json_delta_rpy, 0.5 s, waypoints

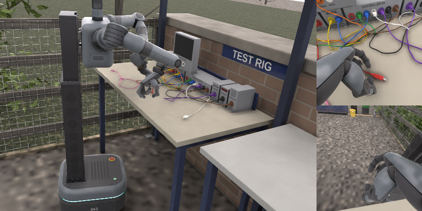R 279 -436 990, 4 -47 -88, -97 19 -15, 18, tips 17 23 108, 26 71 109, 6 44 75, -13 40 67. L 399 19 867, 0 -48 -88, -88 -42 22, 13, tips 18 -25 107, 26 -67 109, 6 -44 75, -13 -40 67. Base. Camera -25 -1766 1568, 24 88 -41, 97 -23 7

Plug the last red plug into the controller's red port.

{"right": {"thumb": {"thumb_x": 0.1, "thumb_y": -0.2, "thumb_z": 0.0}, "index": {"index_x": -0.3, "index_y": 0.2, "index_z": 0.0}, "middle": {"middle_x": 0.0, "middle_y": 0.0, "middle_z": 0.1}, "ring": {"ring_x": 0.0, "ring_y": 0.0, "ring_z": -0.1}}, "left": {"position": {"x": 9.6, "y": 2.9, "z": 0.8}, "rotation": {"roll": 0.2, "pitch": 0.0, "yaw": -20.2}, "grip": 0.13, "thumb": {"thumb_x": 0.1, "thumb_y": 0.2, "thumb_z": 0.0}, "index": {"index_x": -0.4, "index_y": 0.0, "index_z": 0.0}, "middle": {"middle_x": 0.0, "middle_y": 0.2, "middle_z": 0.0}, "ring": {"ring_x": -0.2, "ring_y": 0.2, "ring_z": -0.7}}}
